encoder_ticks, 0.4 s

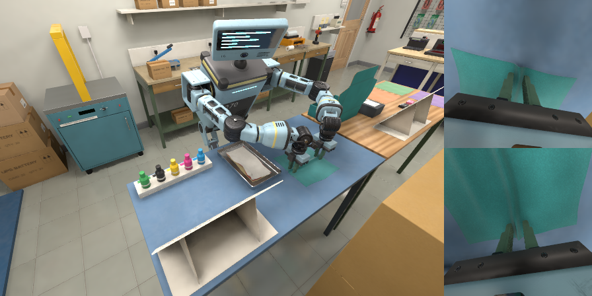R joints 105 1 -86 58 79 -88 -31, 580 14 13, 0 -1 -100, 100 -4 0, 21. L joints 108 33 -90 79 -96 84 -45, 587 212 13, 0 0 -100, 100 -2 0, 20. Torso joints 409. Base. Camera 1004 -675 740, -66 41 -63, 53 85 -1
3248,2055,1071,2707,2943,1047,1701,21,3276,2429,1019,2948,955,3000,1531,20,409,0,0,2048

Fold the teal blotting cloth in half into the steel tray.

3245,2051,1069,2698,2942,1048,1697,16,3273,2427,1018,2942,953,2996,1527,15,409,0,0,2048
